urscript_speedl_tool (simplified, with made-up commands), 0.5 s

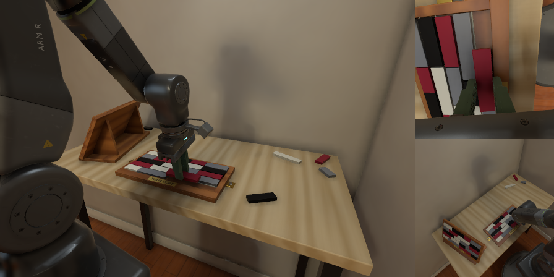R -70 294 497, 7 99 15, -39 16 -91, 23. Base. Camera 342, 0 37 93, 100 0 0

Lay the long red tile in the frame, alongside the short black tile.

speedl(in_tool([-0.001, 0.000, 0.010, 0.01, -0.01, 0.02]), a=5)
rq_move(222)
set_base([0.000, 0.000, 0.000])
